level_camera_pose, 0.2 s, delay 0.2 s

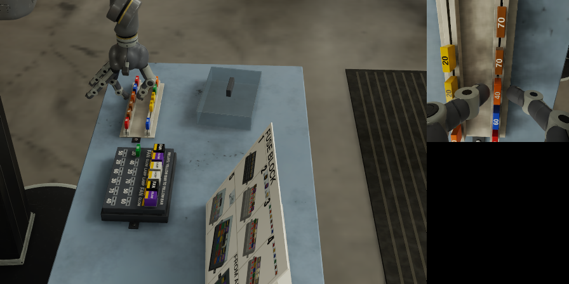R -244 1133 1590, 0 100 0, -100 0 5, 21, tips 0 -23 176, 30 123 159, 0 21 178, -30 125 157. Camera 2027, 0 64 77, 100 0 0
R439783648500600500400500505021t500500500i500500500m500500500r500500500

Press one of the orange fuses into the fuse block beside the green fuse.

R439783647500600500400500505011t500505500i500502498m500496500
